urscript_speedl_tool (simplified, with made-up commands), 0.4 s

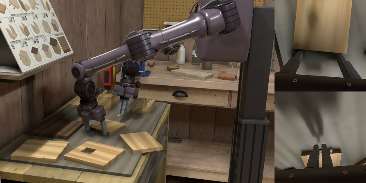R -58 539 1633, -17 95 -27, 85 -1 -53, 6. L -159 565 1472, 18 94 28, 85 -1 -53, 80. Base. Camera 595, 1 26 97, 100 -2 0

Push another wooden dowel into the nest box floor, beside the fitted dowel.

right: speedl(in_tool([0.001, -0.019, 0.015, 0.00, 0.00, 0.00]), a=5)
right: rq_move(255)
left: speedl(in_tool([0.000, -0.002, 0.000, 0.00, 0.00, 0.00]), a=5)
left: rq_move(70)
set_base([0.000, 0.000, 0.000])
